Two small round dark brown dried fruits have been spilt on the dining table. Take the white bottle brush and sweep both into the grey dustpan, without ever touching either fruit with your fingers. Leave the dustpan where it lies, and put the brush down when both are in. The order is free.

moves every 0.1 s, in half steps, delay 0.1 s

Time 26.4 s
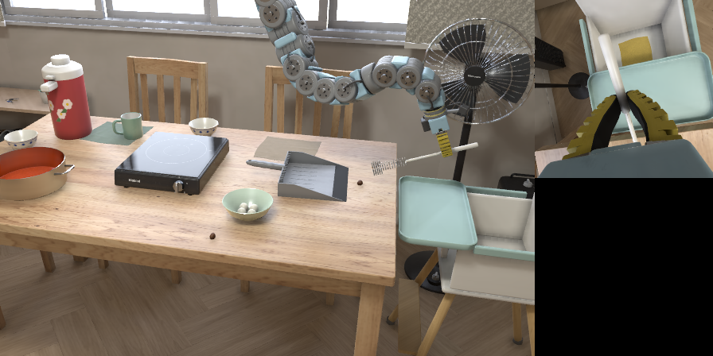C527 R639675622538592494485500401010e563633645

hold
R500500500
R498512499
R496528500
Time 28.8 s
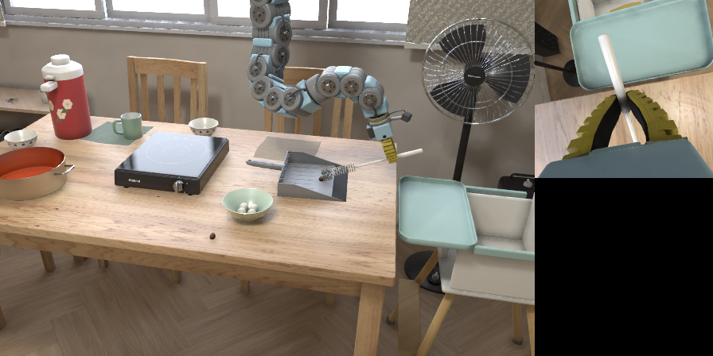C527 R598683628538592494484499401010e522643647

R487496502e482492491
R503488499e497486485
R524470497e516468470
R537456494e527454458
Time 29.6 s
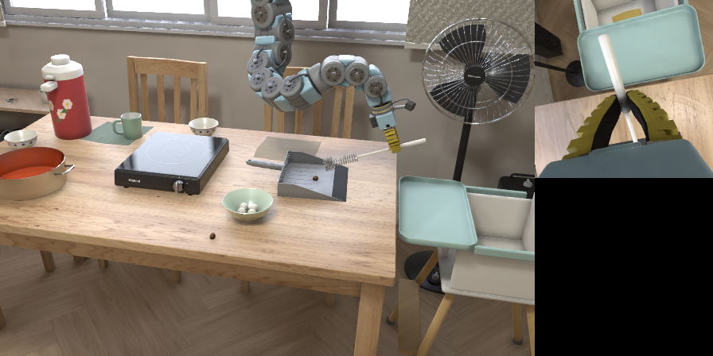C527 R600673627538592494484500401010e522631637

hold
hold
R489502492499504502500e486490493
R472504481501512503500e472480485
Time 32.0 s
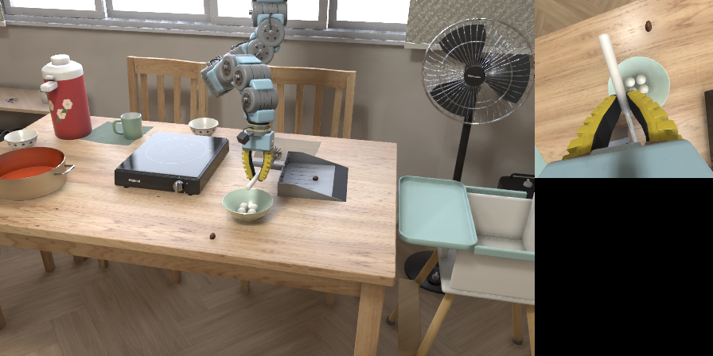C527 R485676577494598483406500533010e460621636

R383492460494554503500
R381490460495554504500e480498483
R383486461495552506500e483492476
R383484464494552508500
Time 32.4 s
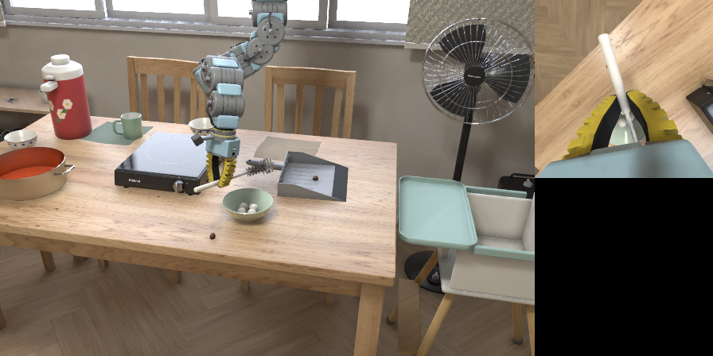C527 R462675569487598484424500564010e456620634

R382484468494552511500
R381482472494552511500
R389480476494548511500e501486460
R396482484496544512500e507488456
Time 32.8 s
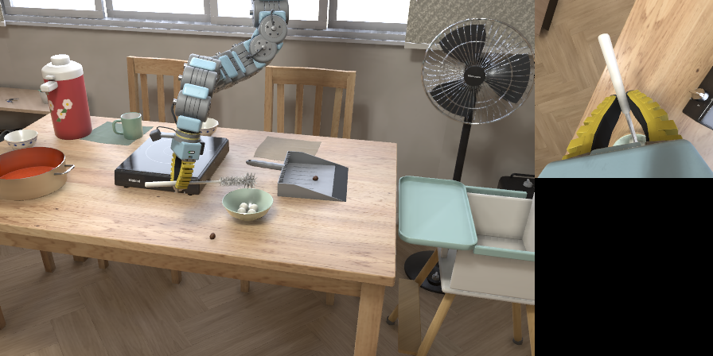C527 R436672562476596488455500589010e453616626

R401494487496544512500e515488449
R402514489497544510500e513498444
R412528495499540511500e513506441
R422522498501536512500e506500445
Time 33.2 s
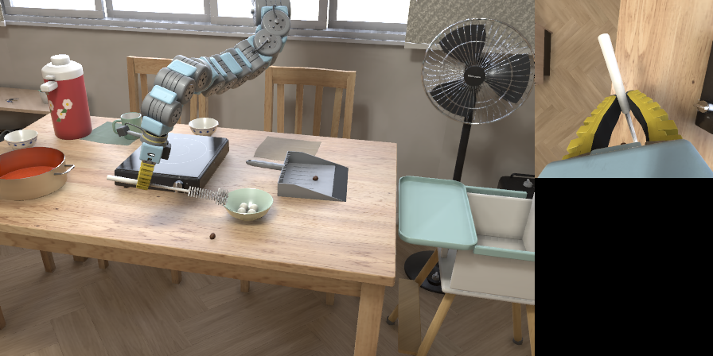C527 R410673560467594498493500600010e455614611

R441512496499528511500e505486451
R463500497499518506500
R485496499500508504500
R496498498501502503500
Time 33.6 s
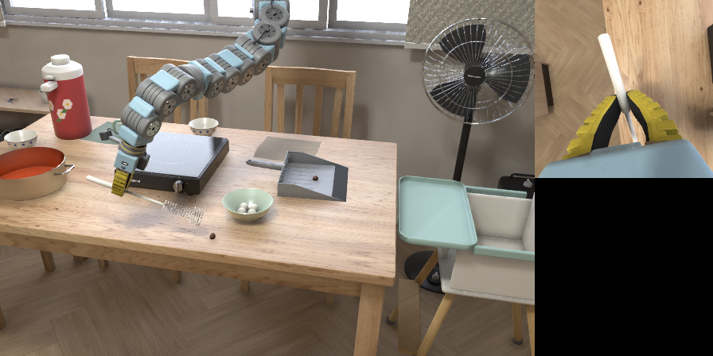C527 R399675560462593504511500599010e456611604

hold
hold
hold
hold
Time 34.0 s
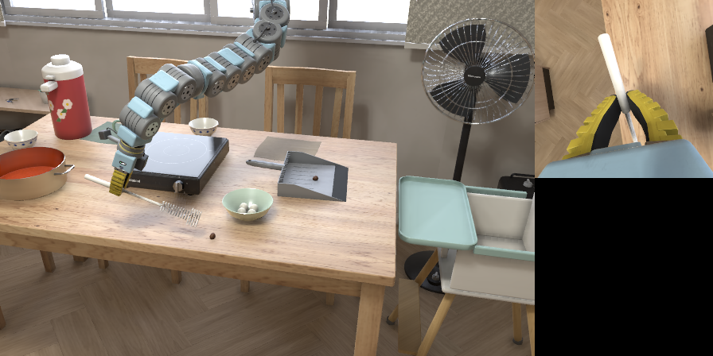C527 R398675560461592505512500599010e456610603

R503514499
R507530499
R512542499
R515542497
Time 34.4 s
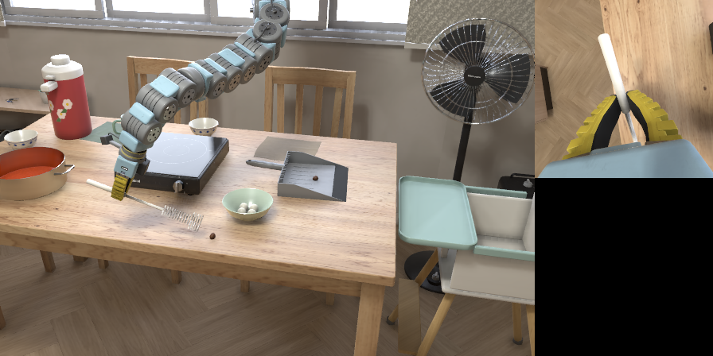C527 R399680559461592505512499599010e457611602

R524528497498500499500
R534512495
R539506495
R540502496
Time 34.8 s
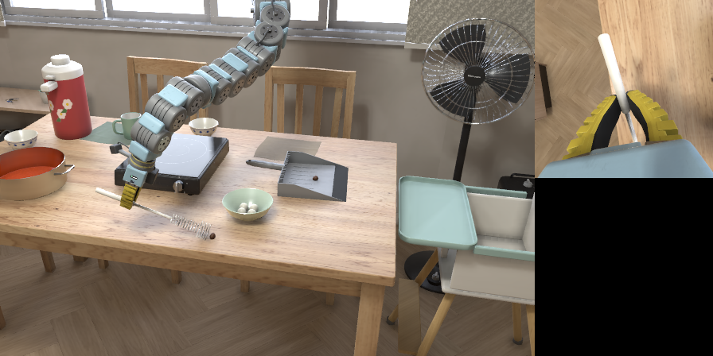C527 R406685559462592504512500599010e460616603

R544500494
R547500488500498500500
R553502476501490498500
R557500460501482498500
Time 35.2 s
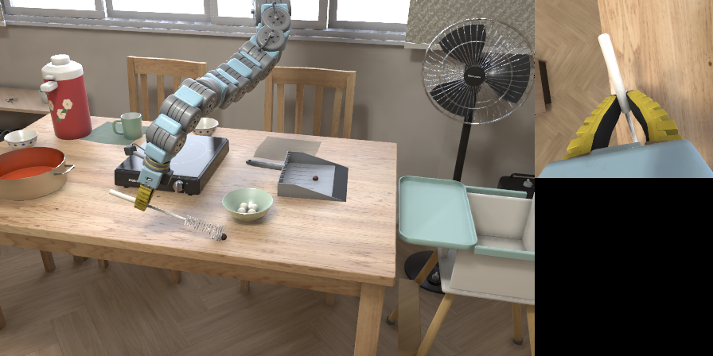C527 R417685556462592503508500600010e466620605

R562498446500476500500
R568498443500472500500
R572500449500470500500
R571500454500472500500
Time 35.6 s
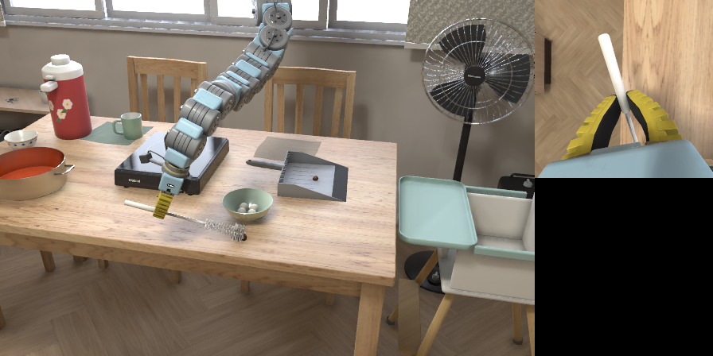C527 R430685545462592497491500600010e473620601

R571502472500478500500
R567500488498486499500
R564504506
R564500511500498500500
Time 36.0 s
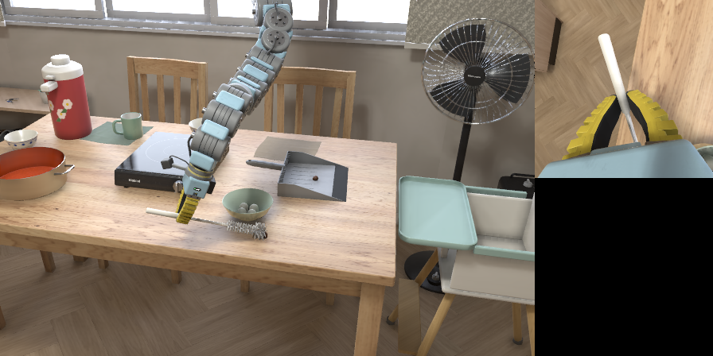C527 R447685541462592490477501597010e482625603

R564502515
R564500515
R562500514
R562500514
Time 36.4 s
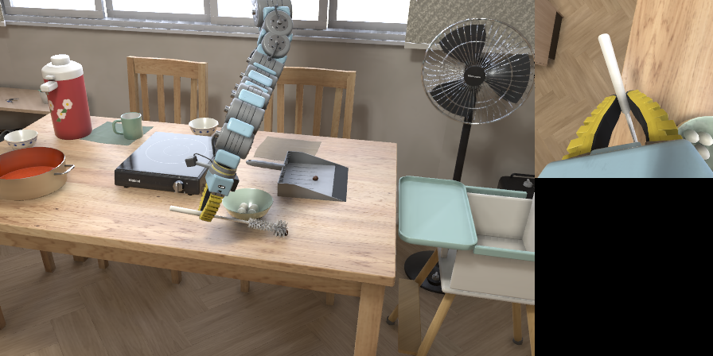C527 R460685544462592491476500597010e487628606

R564502515
R563502517
R562498514
R563498513e531502509
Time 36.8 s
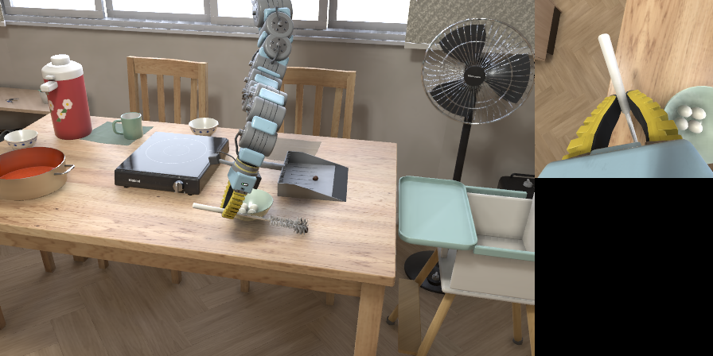C527 R474685547462592491476500597010e494631609

R565500514501500498500
R563502517
R563500517
R564500515
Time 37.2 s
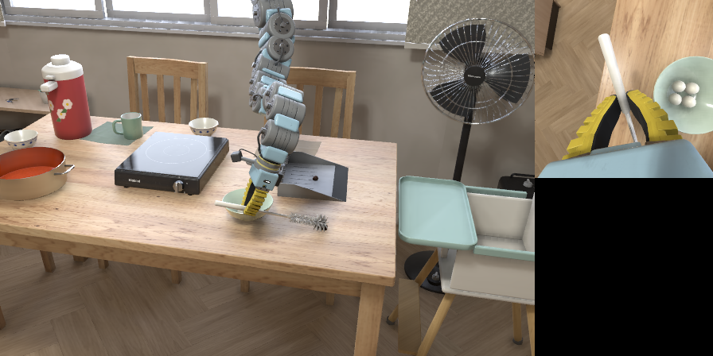C527 R490685551463592490476500597010e504633612

R562502514
R563502513e532494503
R568500504500494500500e528486499
R571498490500484500500
